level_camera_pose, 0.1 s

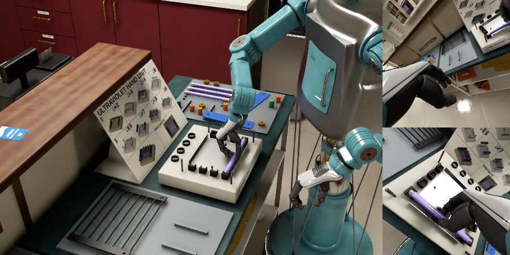R 131 984 1290, 37 91 -17, -84 40 36, 10, tips 15 35 124, 23 60 125, 5 60 125. L 296 867 917, 0 100 0, 100 0 5, 30, tips 15 -24 124, 23 -69 125, 7 -70 125. Base. Camera 1070, -1 56 83, 100 2 0
R533746573537591483416540536010t500500500i500500500m500500500 L574717479500600500600500505030t500500500i500500500m500500500 B500500500

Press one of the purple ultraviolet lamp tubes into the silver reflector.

R533746573537591483416540536011t500499500i500502500m500502500 Lt500499500
